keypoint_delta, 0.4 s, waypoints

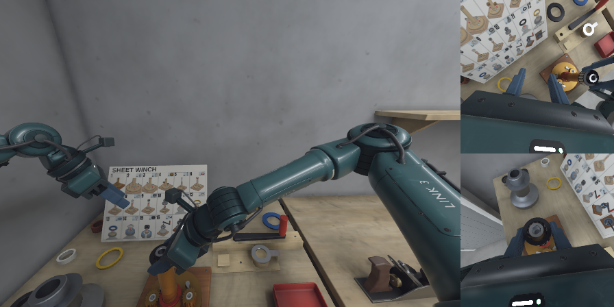R -153 333 251, -70 71 10, 13 -1 99, 51. L -298 255 353, 36 87 34, 69 -1 -72, 46. Base. Head -18 19. Camera 541, 0 33 94, 100 0 0

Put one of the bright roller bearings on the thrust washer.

R501556500500500509498500490 L500500500 B500500500
